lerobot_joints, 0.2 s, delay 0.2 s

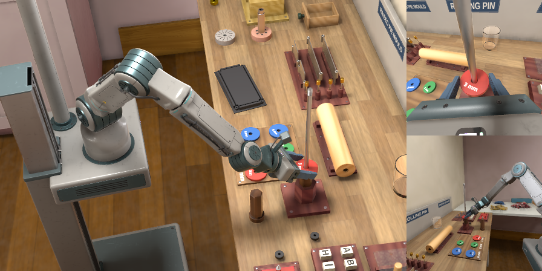R joints 63 38 25 104 77 31 55, 603 -310 148, 80 18 -58, 22 -98 0, 65. Torso joints 573. Base. Camera 189 -1505 1520, 8 71 -70, 98 -19 -8
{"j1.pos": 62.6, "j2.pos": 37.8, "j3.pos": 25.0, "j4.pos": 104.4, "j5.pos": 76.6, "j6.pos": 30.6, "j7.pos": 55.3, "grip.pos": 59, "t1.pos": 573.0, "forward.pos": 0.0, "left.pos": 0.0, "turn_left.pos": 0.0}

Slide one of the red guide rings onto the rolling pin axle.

{"j1.pos": 62.7, "j2.pos": 39.2, "j3.pos": 25.2, "j4.pos": 104.4, "j5.pos": 77.7, "j6.pos": 30.0, "j7.pos": 53.4, "grip.pos": 50, "t1.pos": 572.9, "forward.pos": 0.0, "left.pos": 0.0, "turn_left.pos": 0.0}
